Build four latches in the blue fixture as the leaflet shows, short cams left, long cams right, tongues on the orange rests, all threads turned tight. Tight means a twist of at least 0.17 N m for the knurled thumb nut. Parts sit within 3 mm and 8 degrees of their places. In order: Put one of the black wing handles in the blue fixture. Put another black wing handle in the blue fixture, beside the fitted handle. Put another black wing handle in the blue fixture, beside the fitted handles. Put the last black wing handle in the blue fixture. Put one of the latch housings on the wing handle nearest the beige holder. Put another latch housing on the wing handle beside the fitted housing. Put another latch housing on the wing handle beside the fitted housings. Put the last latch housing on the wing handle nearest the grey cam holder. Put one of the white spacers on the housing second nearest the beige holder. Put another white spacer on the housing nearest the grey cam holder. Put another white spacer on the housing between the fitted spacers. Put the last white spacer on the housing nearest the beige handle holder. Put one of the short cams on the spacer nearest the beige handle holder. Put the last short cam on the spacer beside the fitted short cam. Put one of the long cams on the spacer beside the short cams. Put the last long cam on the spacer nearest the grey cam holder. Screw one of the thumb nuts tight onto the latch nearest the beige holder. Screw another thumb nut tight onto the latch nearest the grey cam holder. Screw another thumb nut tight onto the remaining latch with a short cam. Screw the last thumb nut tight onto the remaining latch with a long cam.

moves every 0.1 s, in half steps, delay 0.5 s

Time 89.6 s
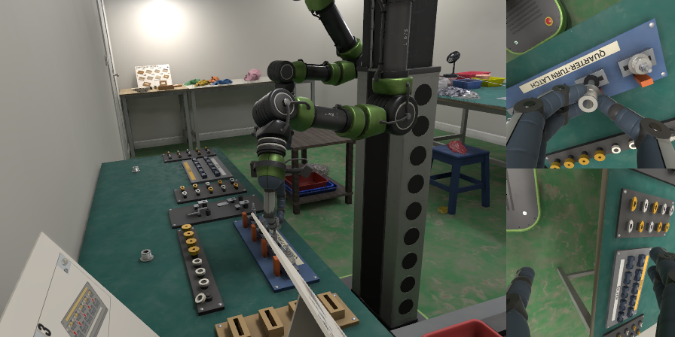C518 R514581575458588479422453460126t500425646i512574647m488574647e600524620 L506590435500600507478507403010t500514644i512487646m488487646e585546489

L500514500
L500514500
L500514500
L500514500
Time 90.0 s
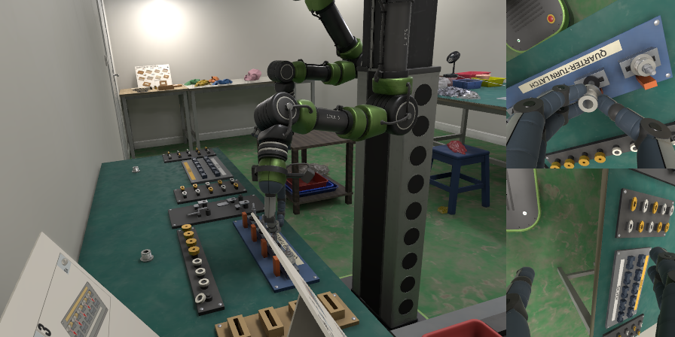C518 R514581575458588479422453460126t500425646i512574647m488574647e600524620 L506592435499600509478508403010t500514644i512487646m488487646e585546489

L502514501
L502514501
L502512501
L500512500
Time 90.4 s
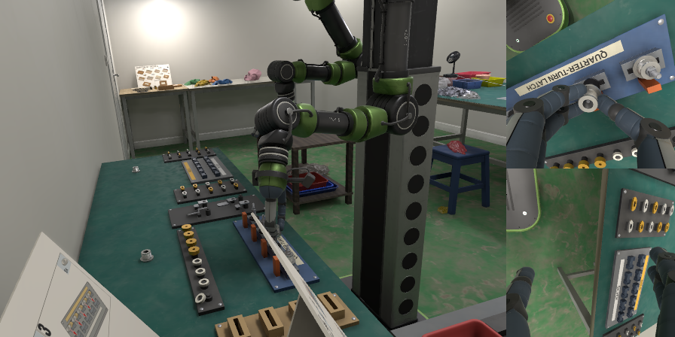C518 R514581575458588479422453460126t500425646i512574647m488574647e600525620 L506595435499600509478508403010t500514644i512487646m488487646e586546489

L500512500
L500514500
L500514500
L500512500
